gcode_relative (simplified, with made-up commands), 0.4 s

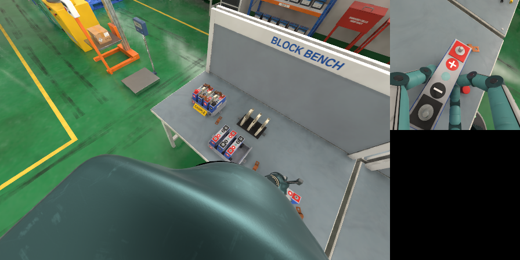R 362 -315 86, 5 -68 -73, -99 3 -10, 29, tips 0 -44 152, 10 6 144, -11 6 144. Base. Camera 85 36 822, 41 27 -87, 55 -84 0

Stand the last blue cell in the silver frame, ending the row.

G91 G1 X0.0 Y0.0 Z0.0 A0.1 B0.2 C-0.1 S12.8
M100 (thumb) 0.0 -1.2 0.2
M100 (index) 4.6 1.4 6.8
M100 (middle) -4.6 1.0 6.1
